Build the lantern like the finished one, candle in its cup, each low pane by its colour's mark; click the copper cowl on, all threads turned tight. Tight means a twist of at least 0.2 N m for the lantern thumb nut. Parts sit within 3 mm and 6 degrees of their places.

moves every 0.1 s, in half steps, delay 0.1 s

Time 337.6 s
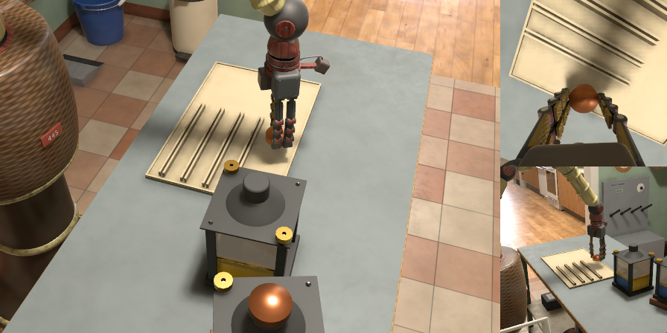C546 R520698472500600500482500598054e446549480

R486408438501510502500
R483418425501512502500
R483428415498514501500
R482436408498516501500
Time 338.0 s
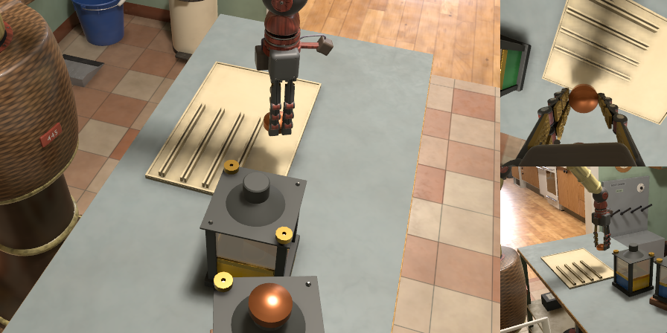C546 R517680458500600500490500600054e438539473

R480440406500516500500
R479442405500516500500
R479442405498516501500
R479442405498516501500
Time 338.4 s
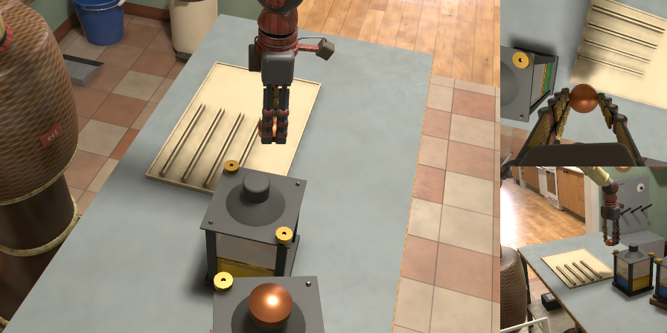C546 R513667438500600501503499600054e432535464

R479442405498514501500
R479442405500514500500
R480444406499516498500
R480448412497516500500
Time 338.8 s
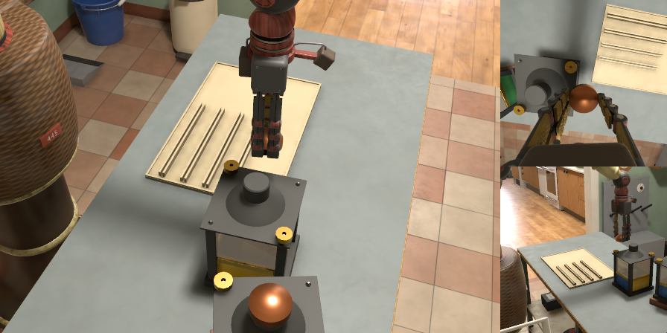C546 R510655417500600501514499599054e426532456

R482454421498514501500
R486474438500510500500
R489498454500506500500
R494516474498504501500
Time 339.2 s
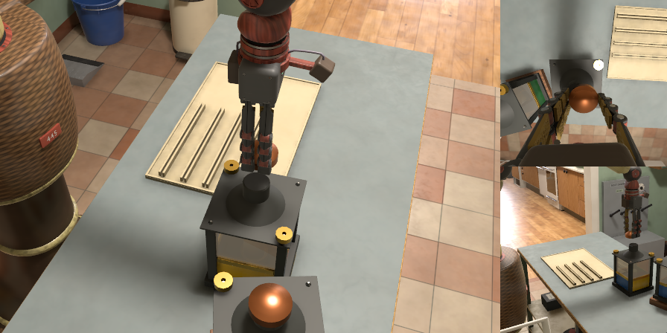C546 R507648402500600501523499597054e425533450

R495522488
R496516498
hold
hold
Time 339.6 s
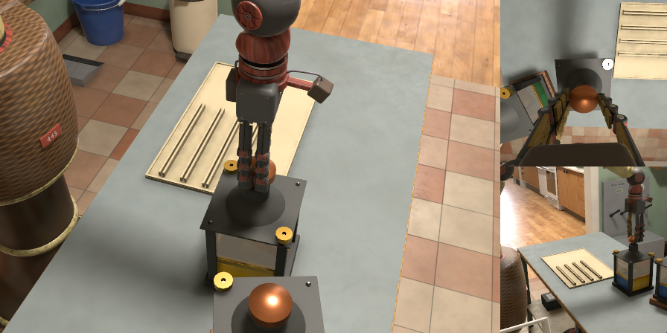C546 R506653399499600500524500597054e426535449

hold
hold
hold
R498498501
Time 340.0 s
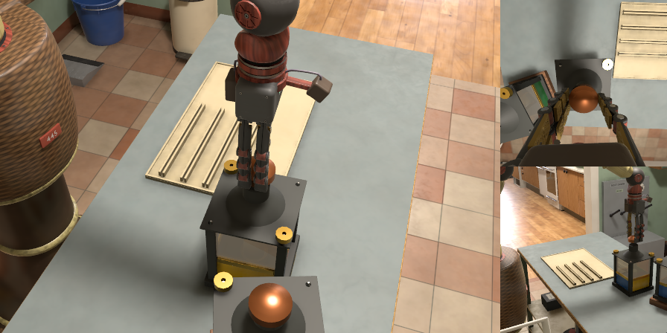C546 R506653399499600500524500597054e426535449

hold
hold
hold
R494506500
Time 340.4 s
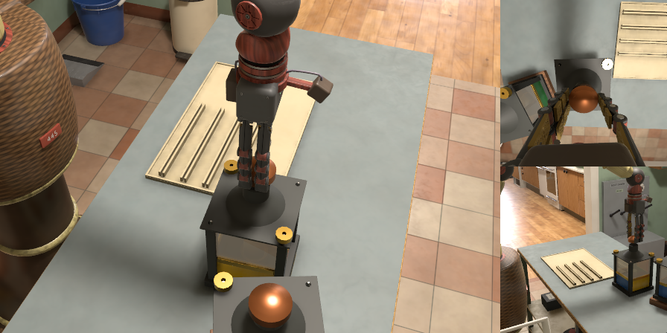C546 R506653399499600500524500597054e426535449

R493514501
R493518501
R497516500
R497516500
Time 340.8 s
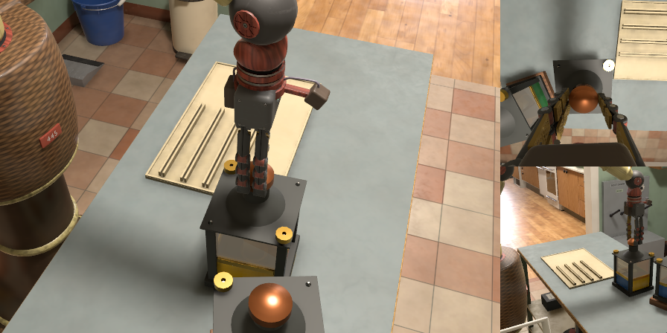C546 R506657399499600500524500597054e427536448

R496516501
R496514501
R494512502
R494518502
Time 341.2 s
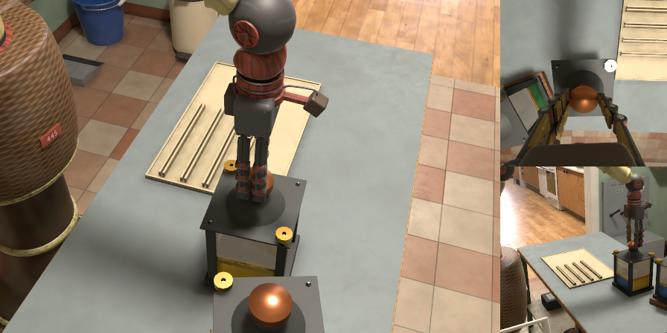C546 R506659399500600500524500597054e427537448

R493524504
R491530505
R491536505
R491536505
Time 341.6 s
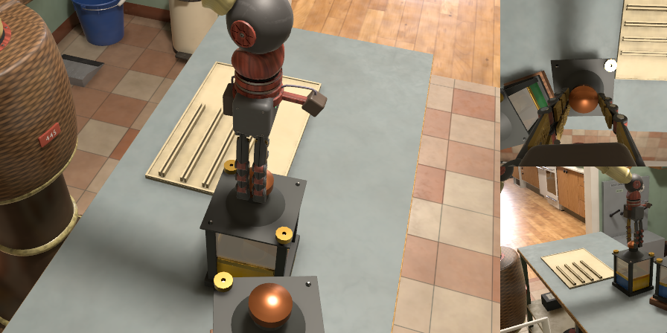C546 R506660400501600499524501597054e428537448

hold
hold
R491518505
R493508504
R496498501501500502500
